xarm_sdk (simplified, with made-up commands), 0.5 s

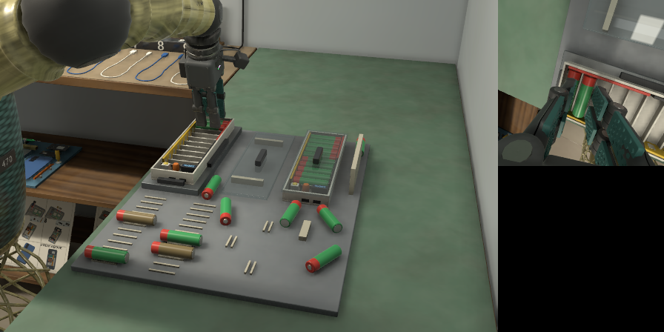R 512 264 68, -1 27 -96, 0 -96 -27, 25. Camera 879 -876 541, -22 87 -44, 97 25 1
arm.set_servo_cartesian([512.2, 263.8, 68.3, -164.4, 0.3, -0.1])
arm.set_gripper_position(188)

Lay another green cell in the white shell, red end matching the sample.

arm.set_servo_cartesian([541.4, 187.5, 85.0, -167.2, 0.5, -12.5])
arm.set_gripper_position(218)
